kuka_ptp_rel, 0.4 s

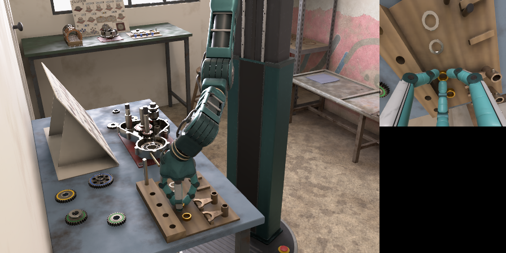R joints -32 35 51 -38 -98 -74, 509 188 821, 0 0 -100, -25 97 0, 19, tips 0 -17 152, 16 9 152, -15 9 152. Torso joints 727. Base. Camera 1091 813 1451, -64 -64 -43, -69 72 -3

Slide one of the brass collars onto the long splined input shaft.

PTP_REL {A1 1.32, A2 -5.52, A3 21.19, A4 -2.56, A5 -9.46, A6 -13.46}
GRIP(3.2)
SET_index({index_x 1.0, index_y 0.4, index_z 0.3})
